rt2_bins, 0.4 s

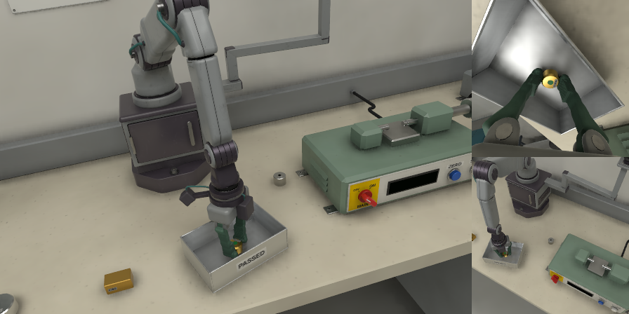R 375 84 885, 0 0 -100, -73 68 0, 28. Camera 920 -3 1427, -84 17 -52, 26 96 -10

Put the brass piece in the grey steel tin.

0 128 128 127 127 129 128 131
